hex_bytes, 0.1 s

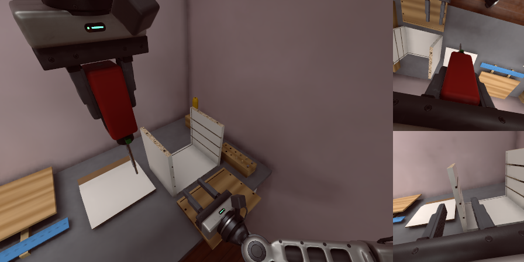R -8 426 283, -65 1 76, 76 -1 65, 45. L -126 121 225, -10 99 13, -76 0 -64, 42. Base. Head -10 38. Camera 1353, 0 61 79, 100 0 0

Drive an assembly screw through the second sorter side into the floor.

800800800800800800973800800800800800800B637E6800822800800
